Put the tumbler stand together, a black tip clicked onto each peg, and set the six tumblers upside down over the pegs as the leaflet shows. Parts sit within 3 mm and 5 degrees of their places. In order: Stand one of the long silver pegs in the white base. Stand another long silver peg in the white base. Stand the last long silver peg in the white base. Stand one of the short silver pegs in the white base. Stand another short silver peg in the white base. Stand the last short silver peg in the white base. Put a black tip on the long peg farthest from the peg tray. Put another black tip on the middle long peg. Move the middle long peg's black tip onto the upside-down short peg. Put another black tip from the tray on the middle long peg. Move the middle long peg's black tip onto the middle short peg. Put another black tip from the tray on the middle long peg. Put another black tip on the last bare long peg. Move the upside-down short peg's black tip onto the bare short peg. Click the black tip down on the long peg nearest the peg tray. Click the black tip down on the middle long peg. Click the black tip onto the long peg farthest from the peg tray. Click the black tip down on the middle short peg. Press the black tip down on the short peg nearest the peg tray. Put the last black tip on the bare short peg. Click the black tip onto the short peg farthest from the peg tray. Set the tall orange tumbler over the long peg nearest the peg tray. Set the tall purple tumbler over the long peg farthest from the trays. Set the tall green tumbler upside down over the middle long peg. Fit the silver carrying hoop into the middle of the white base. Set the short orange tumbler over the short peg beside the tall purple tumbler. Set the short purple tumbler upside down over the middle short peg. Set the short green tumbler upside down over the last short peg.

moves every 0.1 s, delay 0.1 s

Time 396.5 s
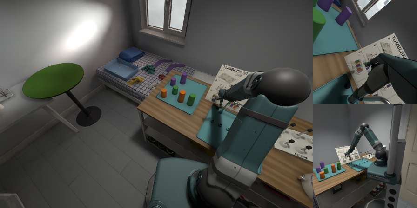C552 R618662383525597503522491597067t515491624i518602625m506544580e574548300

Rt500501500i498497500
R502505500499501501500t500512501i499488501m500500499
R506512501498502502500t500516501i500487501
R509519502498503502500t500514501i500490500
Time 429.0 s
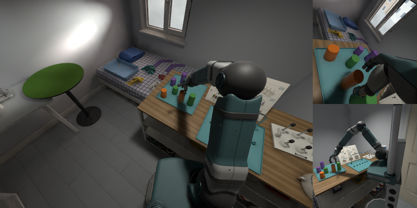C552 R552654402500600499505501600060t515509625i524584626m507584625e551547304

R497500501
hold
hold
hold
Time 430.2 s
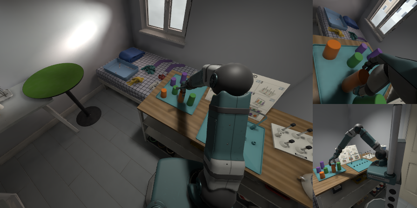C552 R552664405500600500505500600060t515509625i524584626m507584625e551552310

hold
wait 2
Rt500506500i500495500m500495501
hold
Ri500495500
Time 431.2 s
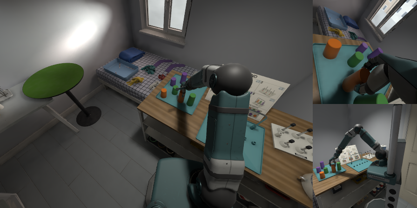C552 R552665404500600500505500600045t516516625i524576626m507576626e551552311

Rt500503499i500499499m500499499
Rt500508499i499498500m500497499
Rt501513498i499497499m500496498
R500494500
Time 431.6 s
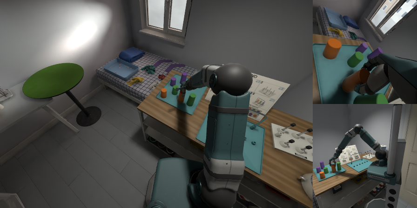C552 R552665404500600500505500600044t515516624i524575625m507575625e551552311

R501484500t501512498i500494499m500494499
R502470501
R504456502500501500500
R508449504500502500500i499494499
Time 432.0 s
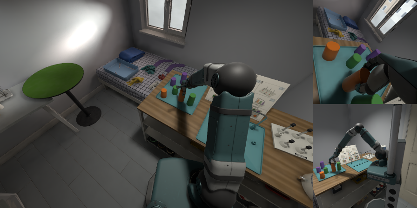C552 R552658405500600500505500600042t516518624i524575625m507575626e551550308

R515447506500503500500
R526454508499504500500
R538465508499506500500
R547478505500508500500
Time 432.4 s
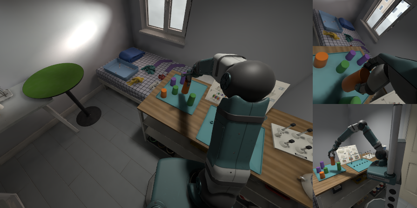C552 R559637407500600500509500600042t516518624i524575625m507575626e553544300

R553489500500510500500
R555496493500510500500
R556499488500510500500
R556500483500510499500
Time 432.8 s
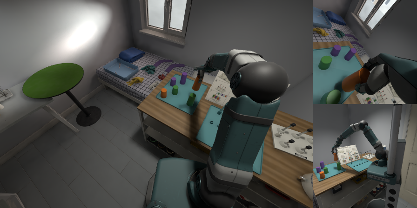C552 R579631407499600499523501597042t516518624i524575625m507575626e559544299

R554500479500510499500
R553500477500510500500
R551499475500510500500
R551499473500510499500
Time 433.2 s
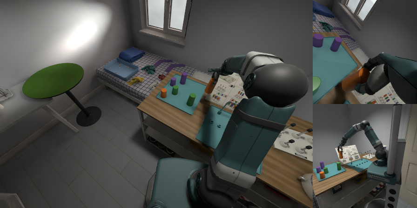C552 R605631398499600499539501592042t516518624i524575625m507575626e567543295

R551499472500510499500
R551500471500510500500
R551499470500510500500
R550499470500510500500
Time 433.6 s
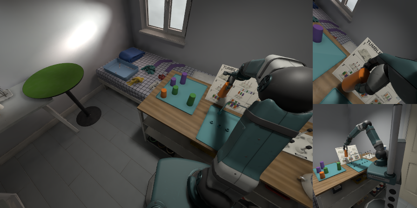C552 R623631388500600500551500586042t516518624i524575625m507575626e571542292

R549499470500510500500
R550500470500510500500
R550500469500510500500
R550499469500510500500
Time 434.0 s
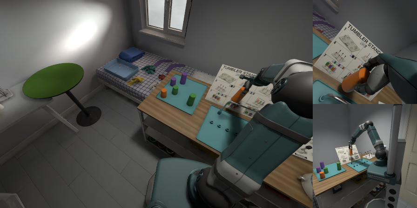C552 R643631376499600500563500577042t516518624i524575625m507575626e577543288

R550499470500510499500
R550500471500509499500
R550500471500509499500
R550499471500509500500
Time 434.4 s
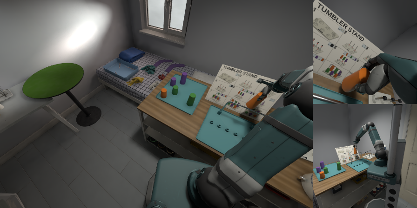C552 R666631362500600500575500566042t516518624i524575625m507575626e587546286

R550499471500509500500
R549500471500508500500
R549499471500508499500
R549499471500508499500
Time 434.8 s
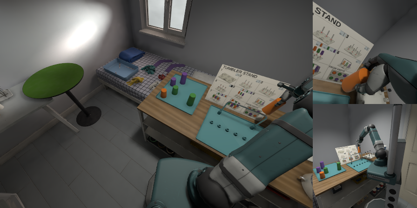C552 R685631352499600500582501557042t516518624i524575625m507575626e594551285

R549500471500508499500
R548503472500508499500
R546506473500507499500
R538507477500505500500
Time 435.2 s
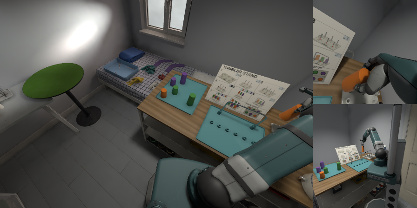C552 R708631339499600500589501546042t516518624i524575625m507575626e608562283

R527507484500504500500
R516505490
R508503494500501499500
R504502497
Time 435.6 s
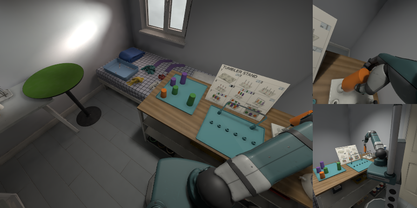C552 R718634333499600500591501541042t516518624i524575625m507575626e614569282

hold
hold
hold
R498506501500499498500
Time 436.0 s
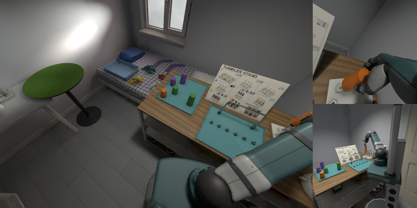C552 R719635333500600500591501541042t516518624i524575625m507575626e614569282

R498515502499498497500
R498525501t501511499m499493498
R499532500
R500536500500500500500
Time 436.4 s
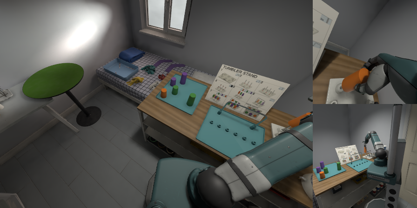C552 R718641333502600499590498543042t516518624i524575625m507575626e614569282

R500535500
R500529500
R500523500
R499518500
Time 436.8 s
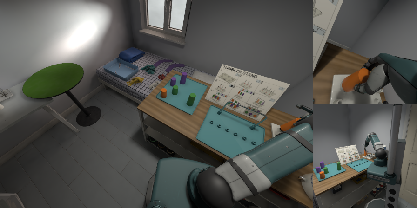C552 R718655333502600499590499543042t516517625i524575625m506574625e616574283

R500513500
R500509500
R500505500
R500502500
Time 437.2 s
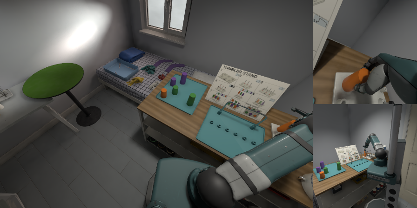C552 R718662333502600499590499543042t516517625i524575625m506574625e618577284

hold
hold
R499500500
R498500500
Rt500511498m500494498
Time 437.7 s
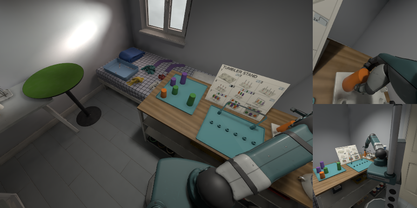C552 R718662333502600499590498543042t516517625i524575625m506574625e618577284

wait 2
Rt500506500i500497500m500497500
Rt500500501i500501500m500500501
Rt500498500i500502500m500502500
Rt500496500i500504500m500504500
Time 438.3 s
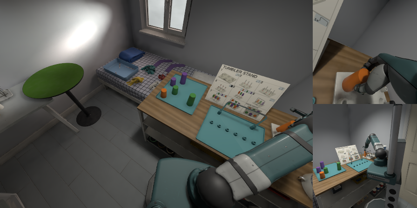C552 R718662333502600499590498543044t516516625i524576625m506575626e618577284

Rt500492499i500509500m500510499
hold
Rt500496500i500505500m500505500
hold
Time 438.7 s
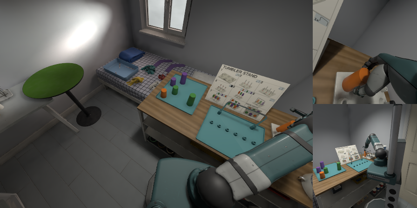C552 R718662333502600499590499543060t516509624i524584625m506584625e618577284

R500494501
R500484501
R496479503500499500500
R488480508500498500500
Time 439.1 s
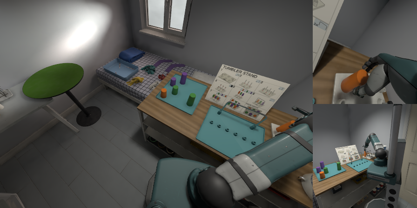C552 R717657334502600499590498544061t516509625i524584625m506584626e616574284

R477482517500496500500
R466485525500494500500
R458487531500493499500
R455489533501492499500
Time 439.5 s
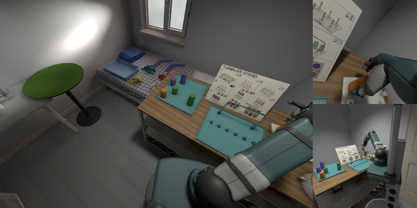C552 R706651341503600500587498549061t516509625i524584625m506584626e611567285

R455490533501492500500
R455492534501492500500
R454493535501491500500
R453494535501491499500
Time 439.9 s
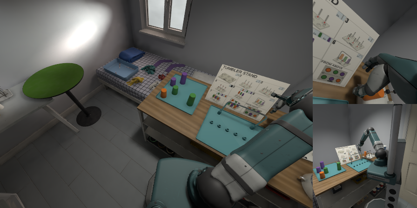C552 R688647355504600501580496559061t516509625i524584625m506584626e601558288

R453496534501491499500
R453498534501491500500
R452501534501491500500
R452502534501491499500
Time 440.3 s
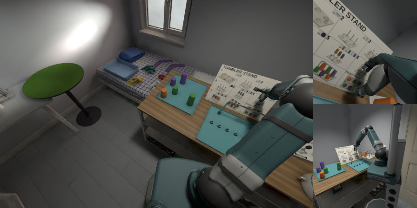C552 R668645369506600503572494570061t516509625i524584625m506584626e592553292

R452504533501491499500
R452504533501491500500
R452504532502491500500
R451505532502490499500
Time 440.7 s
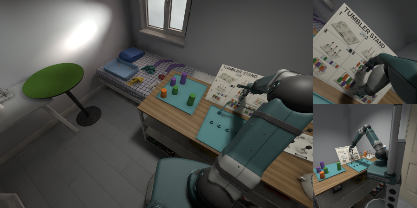C552 R648647383506600506561492579061t516509625i524584625m506584626e584551296

R451504532502490499500
R450504531501490500500
R450503531502491500500
R451502531502491500500
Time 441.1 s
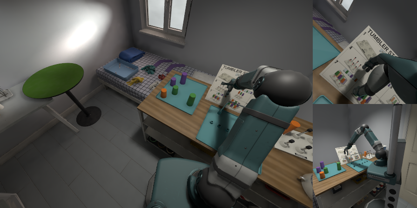C552 R628649396506599509549489587061t516509625i524584625m506584626e577551301

R451501532502490500500
R452501533502490500500
R452501533502491500500
R453501534502491500500
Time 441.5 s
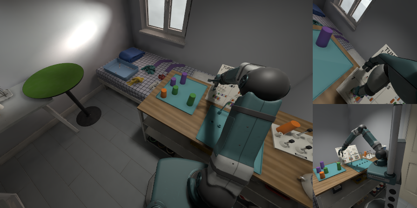C552 R606649411505599513535486593061t516509625i524584625m506584626e570553308

R454501536502491500500
R455503537502492500500
R458503539502492500500
R461504541502493500500
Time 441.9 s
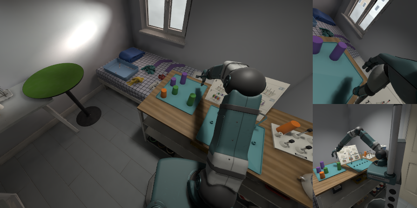C552 R589650425504599515525484596061t516509625i524584625m506584626e565558314

R463506543502493500500
R465507545502494500500
R466507545502494500500
R467506543502495500500
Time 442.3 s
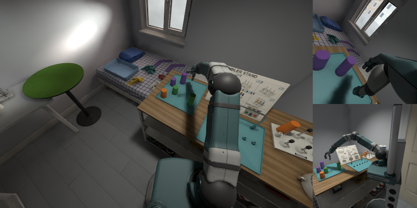C552 R574652444503599517515483597060t516509625i524584625m506584626e560570324

R472505536502496500500
R480503526501497500500
R487501515501498500500
R493500508
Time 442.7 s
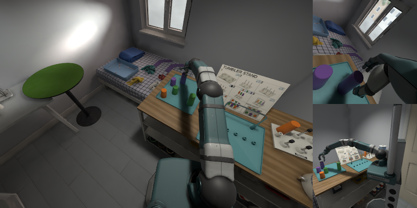C552 R563654458502598518509482598060t516509625i524584625m506584626e556590333

R497500504
hold
R499500500
hold
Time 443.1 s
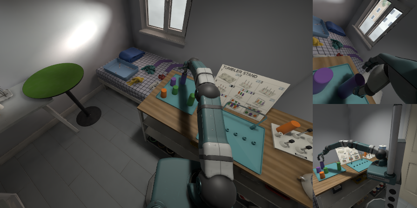C552 R562655459501598518509482598060t516509625i524584625m506584626e555591334

hold
R505503505
R508507509
R507515507
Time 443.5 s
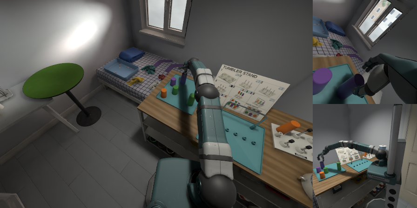C552 R563655460502598519509481598060t516509625i524584625m506584626e556593335

R503521503
R501520501501500500500
R501515500
R501510500
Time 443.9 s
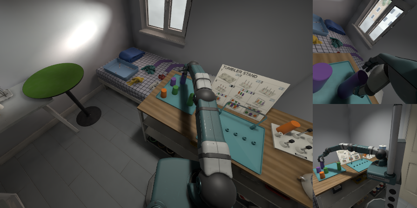C552 R565663461502598519509481598060t516509625i524584625m506584626e556602336

R500505500
hold
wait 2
Rt500504500i500495500m500495500
hold
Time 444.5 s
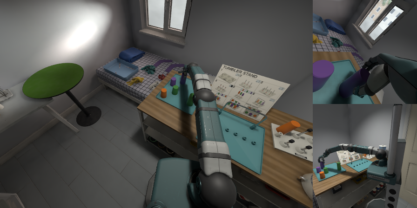C552 R565665461502598519509481598060t516509625i524584625m506584626e556603336

Ri500495500m500495500
Rt499504500i500495500m500495500
Ri500495500m500495500
Rt500504500i500495500m500495500
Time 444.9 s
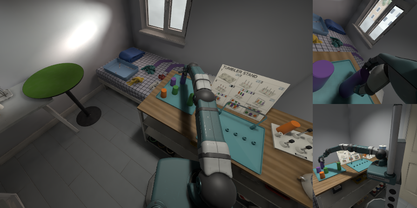C552 R565665461502598519509481598049t515514625i524578625m506577626e556603336

Rt500504500i500495500m500495500
Rt500500499i500495500m500499500
Rt500503499i500499499m500499499
Rt500508499i499498500m500497499
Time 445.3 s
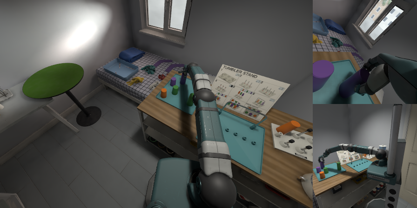C552 R565665461502598519509481598045t515514625i524574626m506574626e556603336

Rt501513498i499497499m500495498
Rt501512499
R500494500i500494499m500493499
R500483500
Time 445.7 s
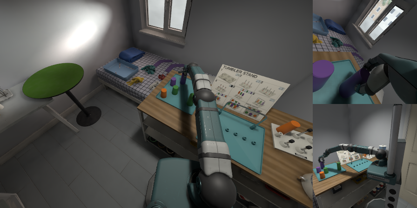C552 R565665461502598519509481598043t515516624i524574625m506574625e556603336

R500469499
R500455499t501512498
R500447498
R500444496
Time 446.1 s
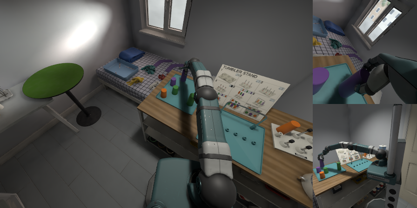C552 R564653461502598519509481598043t515515624i524573625m506573626e556596335

R500445492
R499445488
R498447483
R497451479
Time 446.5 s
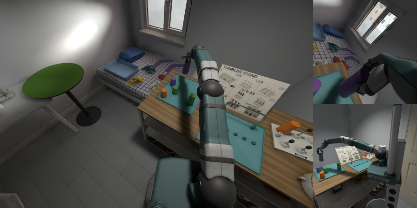C552 R564630458502598519509481598042t515516624i524573625m506573626e556584331

R497460480
R498472485
R499484491
R500492495
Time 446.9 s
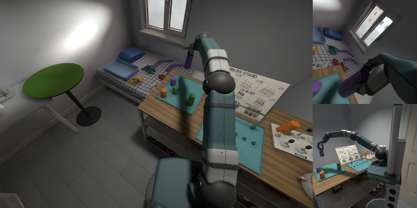C552 R563612450502598519509481598042t515516624i524573625m506573626e555567323

R500495498
R500498499
hold
hold
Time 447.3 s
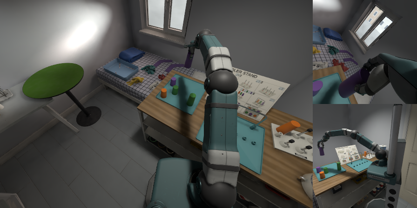C552 R563610449502598519509481598042t515516624i524573625m506573626e555566322

hold
B497500497
B489500489
B477500477
R501498498 B465501464
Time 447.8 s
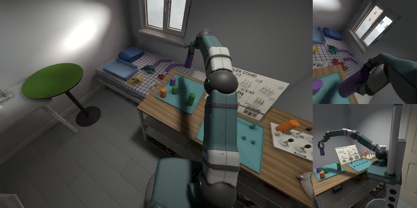C552 R563611449502598519509481598042t515516624i524573625m506573626e555566322

R501498497 B455502453
R502499499 B446503445
R501499499 B440503440
B436504437
